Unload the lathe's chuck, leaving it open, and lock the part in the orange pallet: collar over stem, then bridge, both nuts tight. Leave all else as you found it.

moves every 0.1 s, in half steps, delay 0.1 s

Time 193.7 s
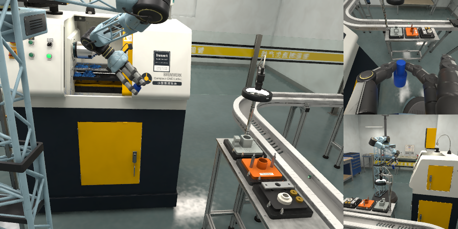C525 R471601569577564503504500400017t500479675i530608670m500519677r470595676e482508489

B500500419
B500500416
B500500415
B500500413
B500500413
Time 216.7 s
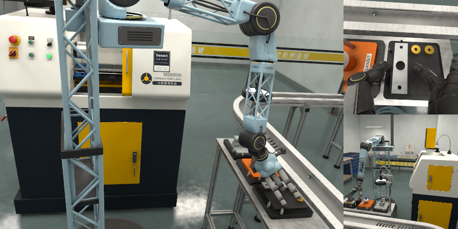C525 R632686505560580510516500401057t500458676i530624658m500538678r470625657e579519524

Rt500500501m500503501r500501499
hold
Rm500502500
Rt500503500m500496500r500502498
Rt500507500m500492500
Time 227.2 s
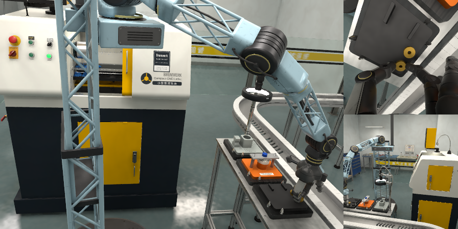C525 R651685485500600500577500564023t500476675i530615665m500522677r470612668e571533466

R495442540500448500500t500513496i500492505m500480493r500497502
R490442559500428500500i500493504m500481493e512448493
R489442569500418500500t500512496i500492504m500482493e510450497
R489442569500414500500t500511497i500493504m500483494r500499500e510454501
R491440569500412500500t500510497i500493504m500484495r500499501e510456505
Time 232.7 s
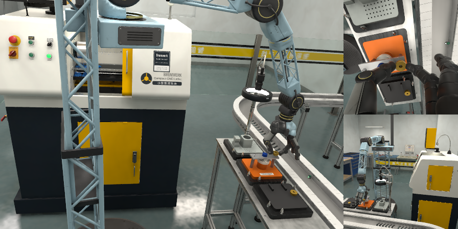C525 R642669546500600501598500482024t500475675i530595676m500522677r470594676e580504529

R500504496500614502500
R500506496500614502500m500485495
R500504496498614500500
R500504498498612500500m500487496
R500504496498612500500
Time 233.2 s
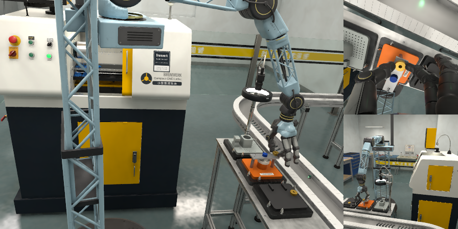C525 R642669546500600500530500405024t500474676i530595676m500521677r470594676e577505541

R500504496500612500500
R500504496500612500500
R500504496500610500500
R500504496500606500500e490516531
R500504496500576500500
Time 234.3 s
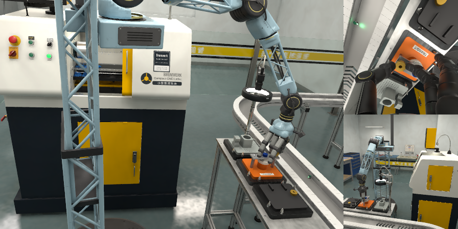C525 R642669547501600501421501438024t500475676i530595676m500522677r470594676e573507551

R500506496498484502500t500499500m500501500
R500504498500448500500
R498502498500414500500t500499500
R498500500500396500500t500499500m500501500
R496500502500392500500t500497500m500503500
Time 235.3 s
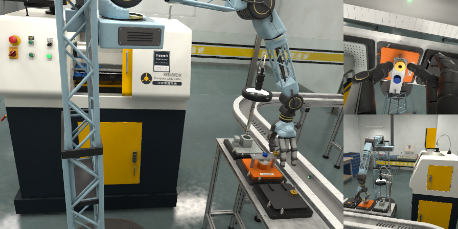C525 R642670546500600500537499407036t500468675i530596676m500527678r470596675e577505540

R498488502500386502500i500516489r500516489
R498492498500386500500i500514489m500501500r500514489
R500496502500386500500i500510492r500511491
R500498500500388500500
R500498500500390500500r500504497
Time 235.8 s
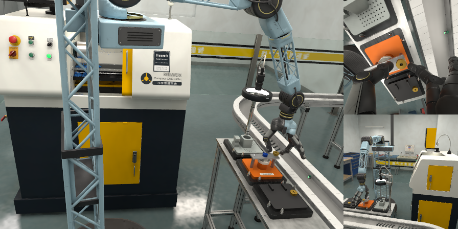C525 R642667546500600500598499481037t500469676i530621660m500529678r470621660e580501529

R498498500500390500500i500502499
R498500500500390500500e506508445
R500502500500392500500
R500508500502396500500
R500510502502398500500
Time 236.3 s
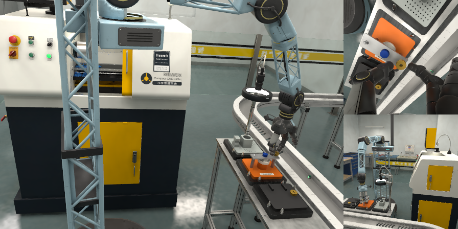C525 R642667546501600500564500577037t500469676i530625657m500529678r470625657e582504516

R498514500500398500500
R500512502500400500500
R498508500500400500500
R498504500500402498500
R500498500500402498500
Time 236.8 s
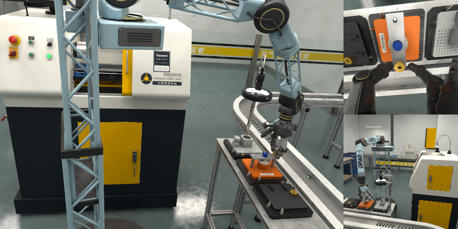C525 R642670547500600500490500599037t500469676i530625657m500529678r470625657e582510509

R500498502500404500500
R500500502502404500500e497524462
R500500500502404500500
R500500498502412498500e495516466
R500500502500442498500
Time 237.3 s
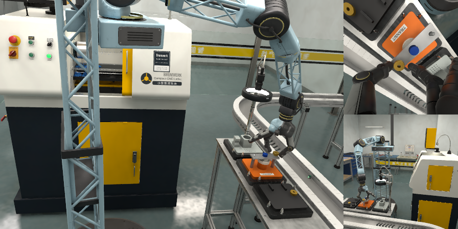C525 R642669547499600500418499558037t500469676i530625657m500529678r470625657e581514500

hold
hold
hold
R500500494500502500500t500502500m500499500
R501502492500504500500t500505500m500496500
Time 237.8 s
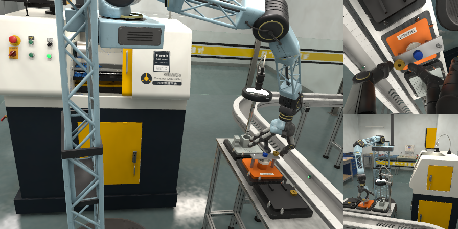C525 R642669547500600500406500535037t500469676i530625657m500529678r470625657e581515499

R502502494500506500500t500505500
R502500498500506500500t500505500m500496500
R500500500500506500500t500500499m500496500
R500500500500512500500t500505498i500499501m500493498r500498502
R498500500500542500500t500512496i500495504m500484494r500493506e504484526
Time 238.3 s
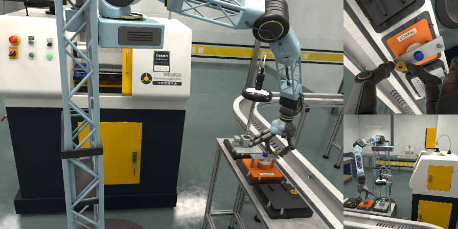C525 R642670546500600500408500540028t500473676i530625657m500524678r470625657e581515499

R500500500500574500500t500519494i500493506m500476490r500493506
R500498502500592500500t500518494i500493506m500475490r500492506
R500498502500598502500t500518494i500492506m500475490r500492506
R500498500500600502500t500517494i500492506m500476491r500492506
R500500500500600502500t500516494i500492506m500478491r500492505
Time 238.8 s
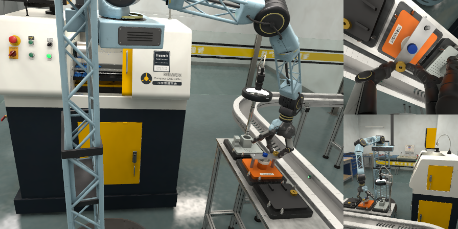C525 R642670546500600500454500589023t500476675i530615665m500522677r470614665e582510507

R500500500500600500500t500515495i500492505m500479492r500492505
R500498500500600500500t500514495i500492505m500480492r500492505
R500498500500602502500t500513496m500481493r500492505
R500500500500606502500i500494503r500492505
R500500498498608502500i500495503r500494503
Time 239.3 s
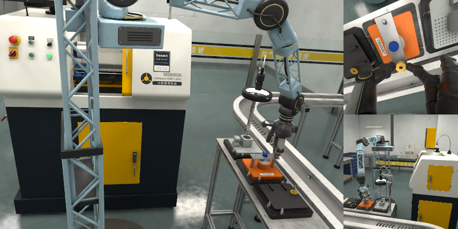C525 R642670546500600501531499595024t500476675i530605671m500523677r470604672e582507514

R500500498498608500500t500512496i500495503m500482493
R500500498498608500500i500495502
R500500498500610500500t500511496i500498501m500482494r500498501
R500500498500612502500i500499500r500497501e495498535
R500500498500614502500i500497501m500483494
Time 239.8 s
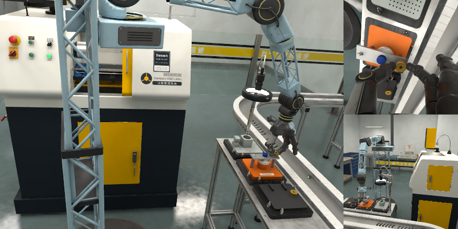C525 R642670546500600500598500520024t500476675i530598675m500523677r470597676e580505527

R500500498500614502500i500498501
R498500498500614500500i500497501m500482494
R498500498500614500500
R498500498498614500500
R498500498500614502500
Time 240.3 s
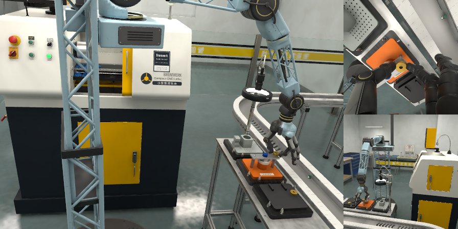C525 R642670547500600501577500436024t500476675i530595676m500523677r470594676e579504535

R496500498500614502500
R496500498500612502500
R496500498500610500500
R496502500500608500500e487506535
R496502500500606500500
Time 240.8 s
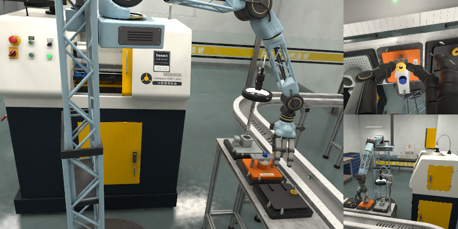C525 R642670546501600500479501402024t500476675i530594676m500523677r470594676e575506547

R496502500500606502500
R496500502500592502500
R496500502500556500500
hold
hold
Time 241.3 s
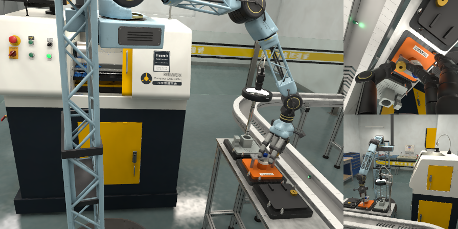C525 R642670546500600500420500440024t500475675i530594676m500523677r470594676e572508554

R496500502500496500500t500510497m500485495
R496500502500488500500t500504499m500493498
R496500502500454500500t500499500m500500501
R498500500500418500500m500501500
R498500500500396500500
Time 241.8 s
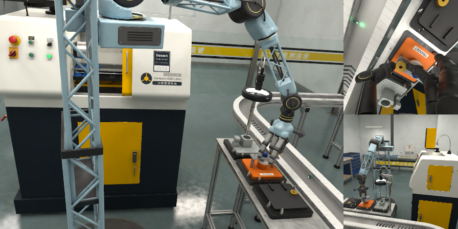C525 R642670546501600500427500431026t500474676i530594676m500523678r470594676e573508553

R500500498500394500500t500499499m500501499
R498500500500394500500t500498500m500502500
R500500500500392500500t500497500m500503500
R500496500500390500500m500502500
R500488500500390500500i500506497r500506497
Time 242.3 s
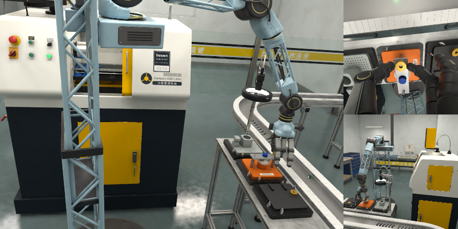C525 R642670546500600500510500401030t500472676i530594676m500526678r470594676e576506544

R500484500500390500500t500498500i500516491m500501500r500516491
R498484500500388500500i500520489r500520488
R498490500500386500500i500520488m500501500r500520488
R500494498500386500500i500515489r500516489
R500498500500386500500i500510492r500510492
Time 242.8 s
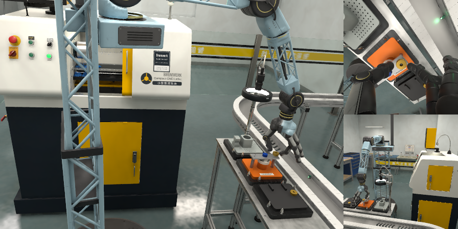C525 R642667546501600500593499463035t500470676i530616664m500528678r470617664e579501532

R500498500500386500500m500501500
R500500500500386500500i500503497r500502498e508506447
R500500500500388500500i500501499r500505496
R500502498500390500500r500505496
R500504500500394500500i500504496r500504496
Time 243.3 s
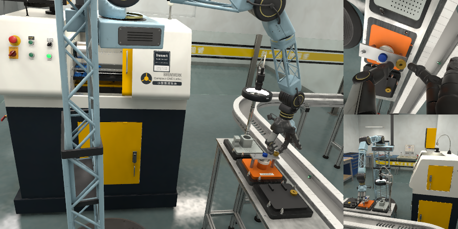C525 R642667546500600500582500558036t500470676i530622660m500529678r470623659e581503520

R498508500500396500500i500504497r500501499
R498512500500396500500r500501499
R498514498500396500500i500502498r500503497
R500510500502398500500r500503497
R500504500502400500500
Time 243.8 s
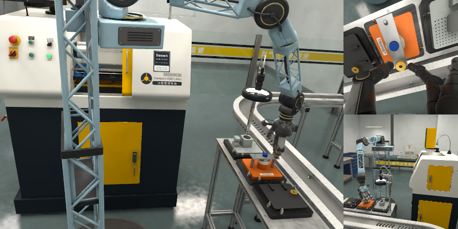C525 R642669546500600500512500599036t500470676i530625657m500529678r470623659e582507513

R500498500500402498500
R500498500500402498500
R498500500500404498500
R500502500500404500500e495524456
R500500500500408500500
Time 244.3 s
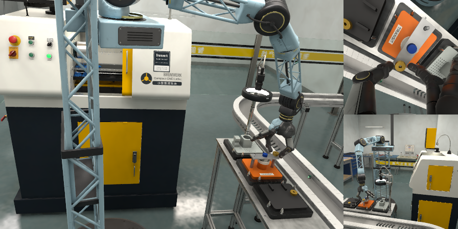C525 R642669546500600500432500574036t500470676i530625657m500529678r470622659e582511504

R500500498500436500500
R500498500502470500500
hold
hold
R502502502500504500500t500501500r500502498
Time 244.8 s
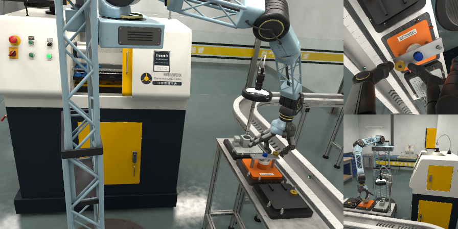C525 R642669546500600500406500535036t500470676i530625657m500529678r470622659e581514499

R502502502500506500500t500504500m500496500
R502502502500506500500
R502500500500506498500t500504500r500503497
R500500500500506500500t500504500m500496500
R498500500500512500500t500505499i500498502m500493498r500502498
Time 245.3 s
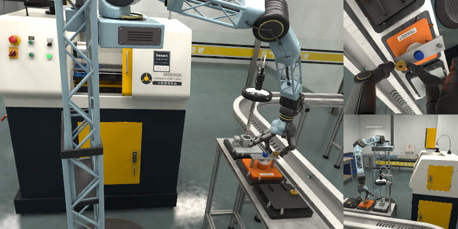C525 R642670546500600500408500539029t500473676i530625657m500525678r470621660e581514499

R498500500500542500500t500513496i500493506m500480493r500499500e504484528
R498500500500572500500t500520492m500470487r500496503
R500500500500592502500t500518493i500493506m500474489r500494505
R500498500500598502500i500492506m500476490r500495504
R498498500500600502500t500516495i500492506m500480493r500496503
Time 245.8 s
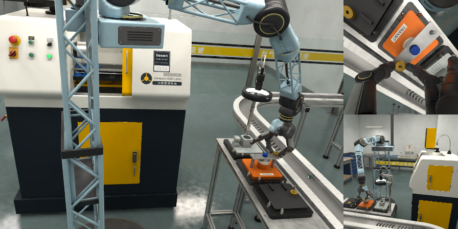C525 R642670546500600501439500580024t500475675i530618663m500521677r470613667e582510506

R498498500498600502500t500514495i500492506m500481493r500496502
R498500500498600502500i500492505r500497502
R498500500500602500500t500513496i500492505m500482494
R498500500500602500500t500512496i500495503m500483494r500495503
R498500500500604502500i500495503m500484494r500496502
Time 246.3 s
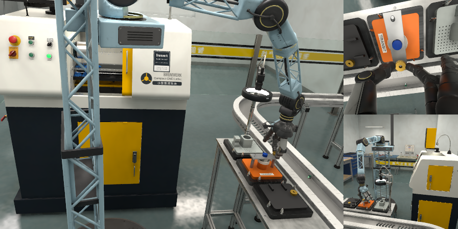C525 R642670546501600501523499597024t500475675i530605671m500522677r470609670e582507516

R498500500500608502500t500511497i500496502m500485495
R498500500500610502500r500497502
R498500502498608502500t500510497i500497501r500495502
R498500502498610502500i500497501m500486495
R498500502500612500500t500509497i500496502r500498501
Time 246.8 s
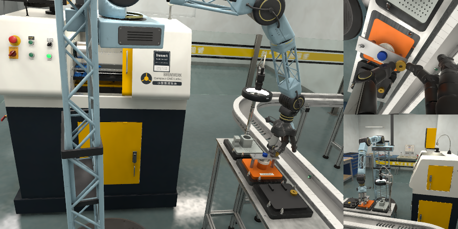C525 R642670546500600501588500547024t500475676i530601674m500523678r470603673e581505524

R498500502500614500500i500496502m500487495r500496502e495498536
R498500500500614500500i500496502m500487496r500495502
R500500500500614502500r500497501
R500500502500614502500m500486495r500497501
R500500502500612502500i500499500m500485495
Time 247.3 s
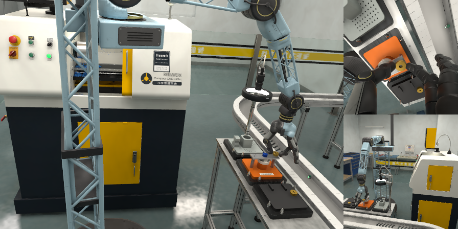C525 R642670546500600500588500452025t500475676i530595676m500523678r470596676e579504534

R500500502500610500500
R498500500500610500500t500510497
R500500500500610500500
R500500500500608500500
R500500500500606500500
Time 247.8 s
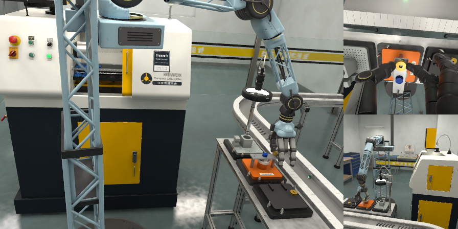C525 R642670546500600501509501400025t500475676i530594676m500523677r470595676e576506544

R500500500500604500500
R500500500500604500500
R500500500500596500500
R500500500500562500500t500509497m500487496
R500500500500526500500
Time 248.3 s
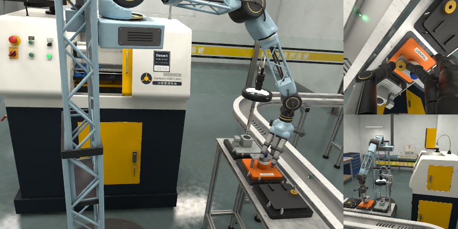C525 R642670547500600500427501431024t500475676i530594676m500523677r470595676e572508554

hold
hold
R500500500500496500500t500507498m500490497
R500500500500488500500t500502499m500497499
R500500500500456500500t500499500m500501500
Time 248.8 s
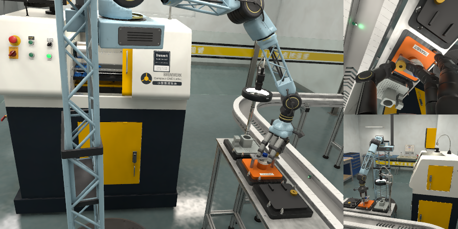C525 R642670547500600500420500440025t500475676i530594676m500523677r470595676e572509555

R500500500500420500500
R500500500500398500500t500499500
R500500498500394500500t500499500m500501500
R498500500500394500500t500497500m500503500
R498498500500392500500t500496500m500503500
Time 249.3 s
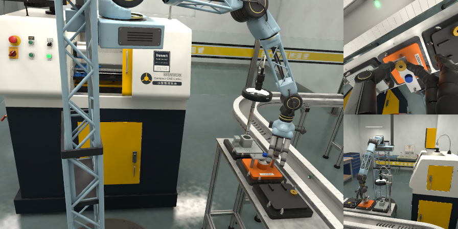C525 R642670547500600500482500402029t500473676i530594676m500525678r470595676e575506547

R498496500500392500500i500504498r500504498
R502488498500392500500i500516492r500516492
R500484500500390500500i500520489r500517491
R500484500500386500500i500519488r500516490
R498490500500386500500i500514490r500513490
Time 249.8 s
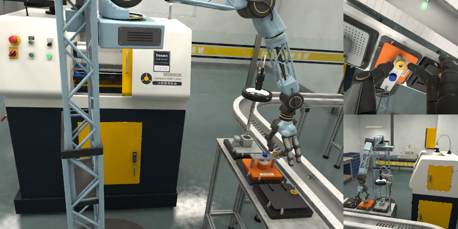C525 R642668547500600500570499429035t500469676i530610668m500528678r470609669e578502538

R500494500502386500500i500511491r500513490
R500498500500386500500m500501500r500510492
R500500498500386500500i500504496
R498500500500386500500r500502498
R500498498500388500500e508504447
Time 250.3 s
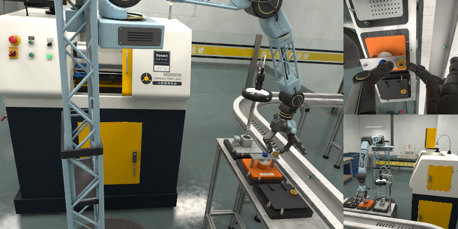C525 R642667546501600500598499522036t500469676i530623658m500529678r470624658e580501527

R500500500500390500500
R500504500500392500500
R498510500500392500500
R500514500500394500500
R500514500500394500500
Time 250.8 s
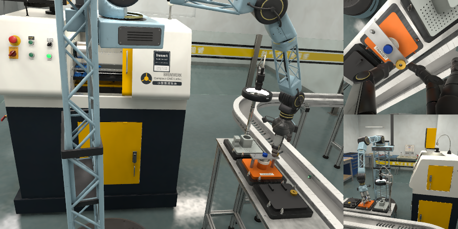C525 R642668546500600500537500593036t500469676i530624657m500529678r470625657e582505516

R500508498500398500500
R498502500502400500500
R500500500502400500500
R500500498500400498500
R500500498500402498500
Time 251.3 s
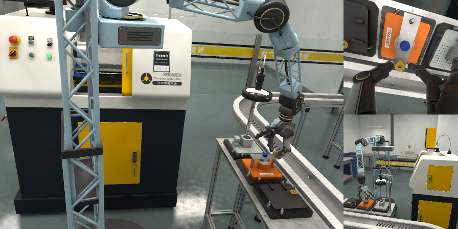C525 R642669546500600500459500591036t500469676i530624657m500529678r470625657e582509508

R498500500500404498500e497514462
R500500502502410500500
R500500500500442500500e496516470
R502498500500476500500
hold
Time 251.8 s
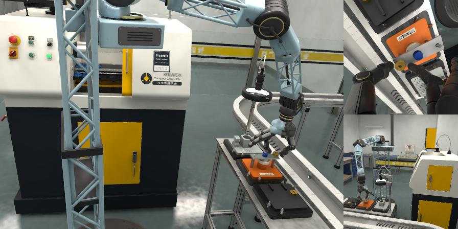C525 R642669546500600500407500537036t500469676i530624657m500529678r470625657e581513500

hold
hold
R500502500500504500500t500504500m500497500
Rt500505500m500495500
R500502502500506500500t500505500
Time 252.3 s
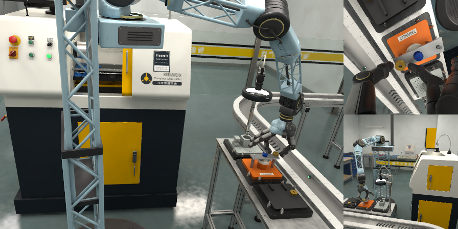C525 R642669546500600500407500536036t500470676i530624657m500529678r470625657e581514500

R500500500500506500500t500501500m500495500
R500500500500506500500t500505498i500499501m500494498r500498501
R498500500500512500500t500511496i500495504m500485494r500493506
R500500500500542500500t500514495i500493506m500482492r500493506e502482528
R500500500500576500500t500514495i500492506m500481493r500492506
